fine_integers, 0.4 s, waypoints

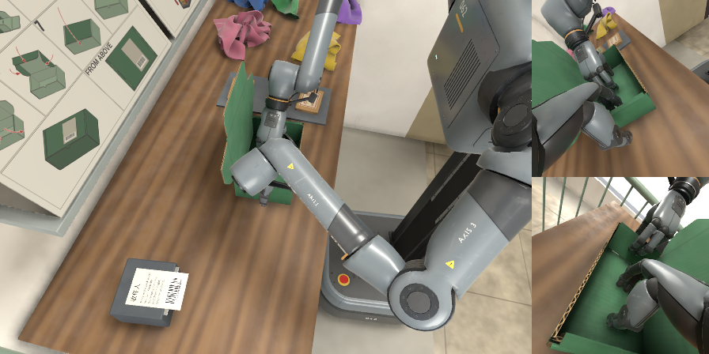R 459 -42 18, 1 1 -100, 22 97 1, 53, tips 16 11 123, 27 80 124, 6 80 124, -13 40 65. L 465 121 59, -2 11 -99, -2 99 11, 46, tips 17 -20 123, 27 -81 125, 6 -84 125, -13 -41 63. Base. Camera 425 581 808, 5 -56 -83, -99 -11 2
45930,-4180,1831,3517,31133,131,5299,1650,1077,12263,2660,8028,12430,560,8024,12406,-1315,4021,6462,46539,12125,5874,348,-31211,-1721,4576,1706,-2019,12332,2670,-8134,12452,560,-8357,12458,-1322,-4068,6305,0,0,0

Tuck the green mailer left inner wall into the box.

45874,-4468,427,3566,31177,194,5121,1726,1281,12373,2644,7961,12433,560,7984,12422,-1315,4021,6562,46711,12738,3742,405,-31123,-1806,4055,1688,-1985,12351,2648,-7629,12416,560,-7813,12412,-1312,-4110,6337,-7,1,-1
